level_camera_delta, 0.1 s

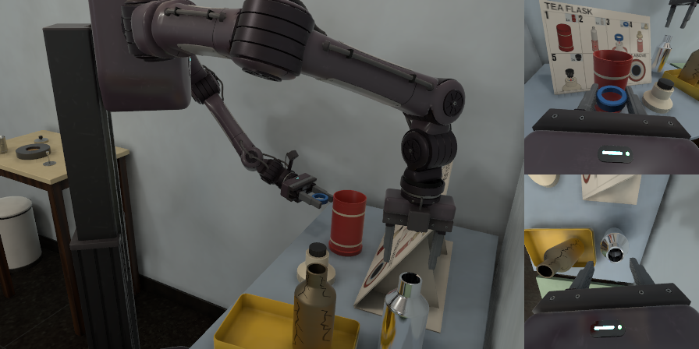R 268 436 672, -1 100 0, 96 1 -28, 66. L 184 559 1155, 71 15 -69, -70 0 -72, 49. Base. Camera 682, 0 38 92, 100 -1 0

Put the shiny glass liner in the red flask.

R510500498500501499500 L500500500500500500494 B500500500
